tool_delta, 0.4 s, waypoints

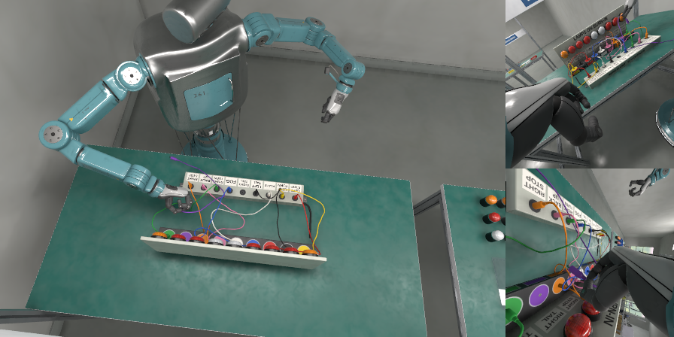R -218 1120 328, 19 76 -62, 91 9 40, 0, tips 19 40 106, 19 51 107, 7 45 62. L 333 1104 753, -25 97 5, 19 0 98, 10, tips 18 -29 106, 18 -65 107, 6 -44 74. Base. Camera 1293, 3 91 41, 100 -3 0

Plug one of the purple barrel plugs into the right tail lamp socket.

R459481554535474527500t503525481i506479482m500499500 L500500501500500500501t500500500i500500500m500500500 B500500500
